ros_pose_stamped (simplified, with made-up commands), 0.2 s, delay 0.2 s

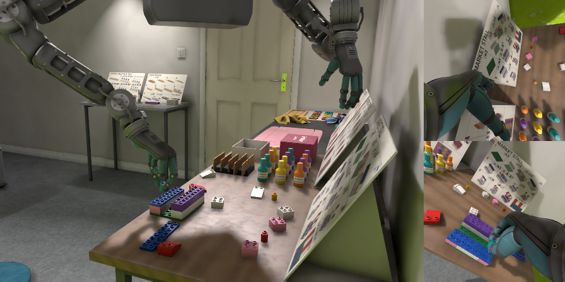R 278 -188 82, 1 1 -100, 70 71 1, 7, tips 15 38 124, 24 60 125, 6 59 124, -10 43 55. L 302 305 308, -46 0 -89, -89 0 46, 96, tips 15 12 123, 21 -106 124, 4 -106 125, -13 -107 122. Base. Camera 1121 -364 390, -91 34 -22, 34 94 2
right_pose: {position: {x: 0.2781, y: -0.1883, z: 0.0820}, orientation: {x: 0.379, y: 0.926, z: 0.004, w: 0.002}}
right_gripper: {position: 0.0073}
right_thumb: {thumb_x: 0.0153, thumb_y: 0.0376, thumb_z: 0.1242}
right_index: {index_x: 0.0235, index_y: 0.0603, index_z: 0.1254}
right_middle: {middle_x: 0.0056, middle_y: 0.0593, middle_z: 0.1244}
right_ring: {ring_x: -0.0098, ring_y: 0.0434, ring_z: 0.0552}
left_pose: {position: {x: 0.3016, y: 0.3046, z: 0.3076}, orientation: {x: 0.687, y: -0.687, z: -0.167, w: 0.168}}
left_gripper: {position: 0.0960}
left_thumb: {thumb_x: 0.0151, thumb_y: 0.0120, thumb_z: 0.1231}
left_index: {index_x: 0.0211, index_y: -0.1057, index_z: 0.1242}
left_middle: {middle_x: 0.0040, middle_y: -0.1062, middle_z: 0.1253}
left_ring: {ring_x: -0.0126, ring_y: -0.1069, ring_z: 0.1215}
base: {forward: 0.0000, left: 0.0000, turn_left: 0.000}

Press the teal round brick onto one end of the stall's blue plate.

right_pose: {position: {x: 0.2729, y: -0.2020, z: 0.0660}, orientation: {x: 0.378, y: 0.926, z: 0.001, w: 0.005}}
right_gripper: {position: 0.0000}
right_thumb: {thumb_x: 0.0161, thumb_y: 0.0507, thumb_z: 0.1196}
right_index: {index_x: 0.0228, index_y: 0.0532, index_z: 0.1228}
right_middle: {middle_x: 0.0059, middle_y: 0.0538, middle_z: 0.1220}
right_ring: {ring_x: -0.0098, ring_y: 0.0437, ring_z: 0.0552}
left_pose: {position: {x: 0.3019, y: 0.3052, z: 0.3079}, orientation: {x: 0.687, y: -0.687, z: -0.168, w: 0.168}}
base: {forward: -0.0001, left: 0.0000, turn_left: 0.000}
